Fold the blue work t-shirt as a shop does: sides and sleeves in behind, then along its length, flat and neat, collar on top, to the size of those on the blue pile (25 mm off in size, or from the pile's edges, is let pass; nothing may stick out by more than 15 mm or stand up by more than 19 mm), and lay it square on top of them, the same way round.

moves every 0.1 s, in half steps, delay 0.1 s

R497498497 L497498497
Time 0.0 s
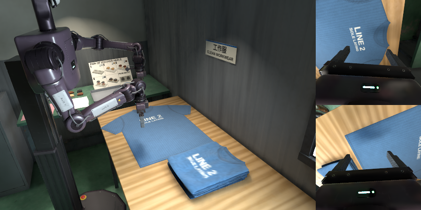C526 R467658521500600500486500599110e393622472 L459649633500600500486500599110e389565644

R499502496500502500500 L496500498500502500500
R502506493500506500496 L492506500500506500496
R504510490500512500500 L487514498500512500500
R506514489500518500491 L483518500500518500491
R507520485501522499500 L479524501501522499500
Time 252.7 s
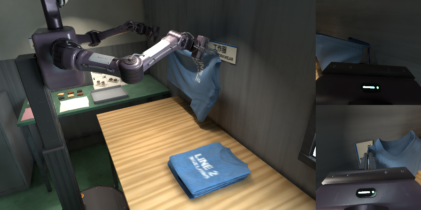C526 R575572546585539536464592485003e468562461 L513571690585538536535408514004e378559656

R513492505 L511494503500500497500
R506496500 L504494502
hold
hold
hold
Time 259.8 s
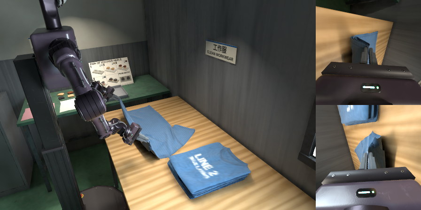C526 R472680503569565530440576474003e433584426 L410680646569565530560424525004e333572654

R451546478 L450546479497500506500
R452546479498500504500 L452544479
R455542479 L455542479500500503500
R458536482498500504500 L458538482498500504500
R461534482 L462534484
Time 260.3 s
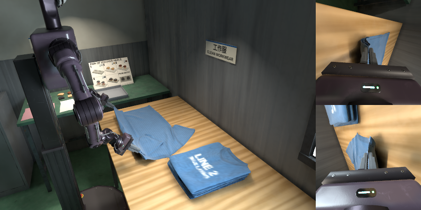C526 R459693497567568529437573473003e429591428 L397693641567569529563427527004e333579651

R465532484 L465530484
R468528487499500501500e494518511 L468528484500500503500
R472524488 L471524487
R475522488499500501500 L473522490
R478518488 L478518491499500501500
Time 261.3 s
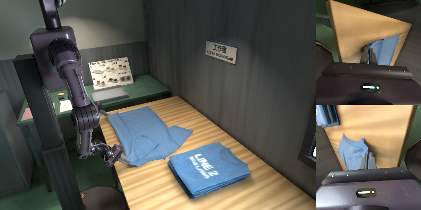C526 R446704492565571528435571472003e424597431 L384704635565570528565429528004e332588646

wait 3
R499500499
L500500500
R499500499
hold
hold
R499500499500500500519 L499498499500500500518
hold
hold
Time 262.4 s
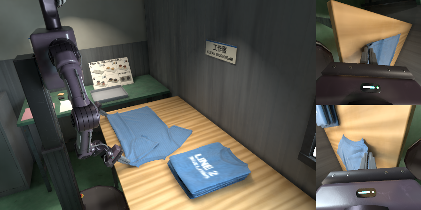C526 R446705492565571528435571472003e424598432 L385704636565570528565429528004e332588646

hold
hold
hold
hold
hold
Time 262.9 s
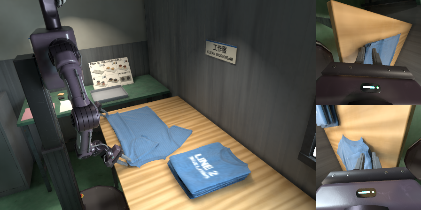C526 R446705492565571528435571472022e424598432 L385704636565571528565429528022e332588646

R496498498 L496498498
R493496496 L492496497
R487494493 L487494493
R485490493 L485490493499500501500
R483488491499502501500 L482488493
R480486491 L480484491
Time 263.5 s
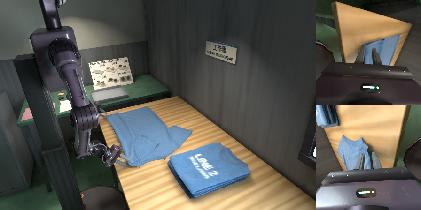C526 R443703490565571528435571472022e424597430 L382703635565571528565430528022e331586647

R479482492 L479480490500500503500
R482476493499500501500 L483476491
R489470494498500504504 L489472494498500504505
R497466497497500508500 L494470497497500508500
R503462503494500511503 L503466500494500511503
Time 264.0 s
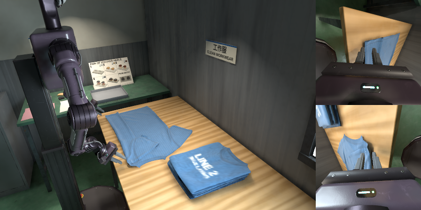C526 R439697489562573526432568471022e424591426 L378697633562574527568432529022e329579650

R508456509494500514500 L508460503494500514500
R514450512494500517500 L513456505493500515500
R515448513494500517500 L517454506493500515500
R518448516494500514504 L518452507493500515500
R521450519494500514500 L520454506493500515504
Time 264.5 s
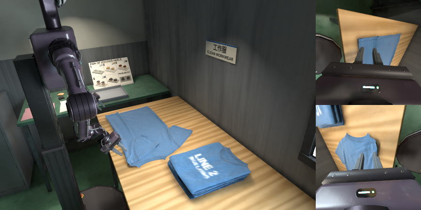C526 R443684492551583521423555468025e429577420 L381685634551583522576445533025e328561655

R522452523495500515505 L521456508494500514506
R524456525495500515500 L524460510494502514500
R525462523493500515500 L525464509493502515500
R526470525493498515500 L527468510493500515500
R529476528494498514500 L528472512494500514500
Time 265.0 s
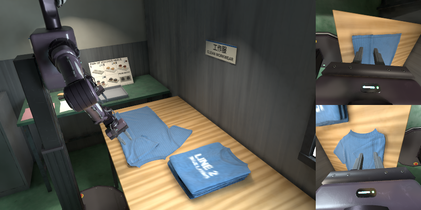C526 R450672499539591516417542465030e432567418 L388674637538591516584458536031e326548655

R532476530494500514500 L532474513494500514500
R536478535494500514500e544530541 L536474515494500514500
R542480541494500514500 L542476518494500514500
R546480545494500514500 L545476521494500514500
R547482549493500515500 L549478519494500514500
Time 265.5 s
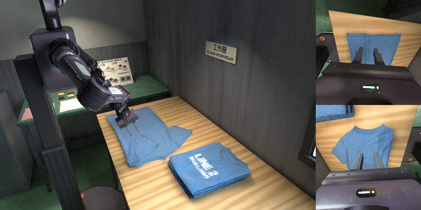C526 R461665509528595512412530462030e443575429 L399667642526596511588471538031e328550656

R551484553493500515500 L552480522495500513500
R554484556494500514500 L555480525495500513500
R553486555494500514500e555504580 L555482522494500514500
R548490551494500511500e556484579 L551486518495500513500
R546492545496500510500e548476570 L545488518496500510500e555534505
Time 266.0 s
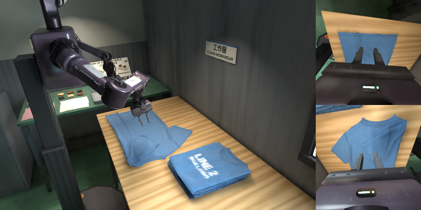C526 R476661524514599506409516461030e458579450 L415662649514599506591484539031e340562658

R537494539497500508500e537478559 L539490515497500508500
R529496530498500504500e527480552 L532492511498500507500
R522498520498500504500e519486540 L522494506498500504500
R515496513e514488529 L513494505
R506498506 L506496500
